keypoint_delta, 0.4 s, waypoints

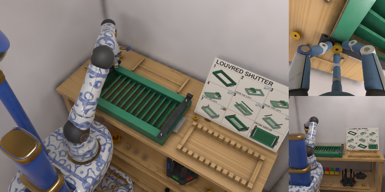R -197 1144 1154, 0 100 1, -60 1 -80, 25, tips 0 -20 145, 18 11 146, -18 10 146. Base. Camera 1220, -2 78 63, 100 3 0

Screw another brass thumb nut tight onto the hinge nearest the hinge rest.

R501501501491501479507500519t500527485i465481475m533481474 B500501500
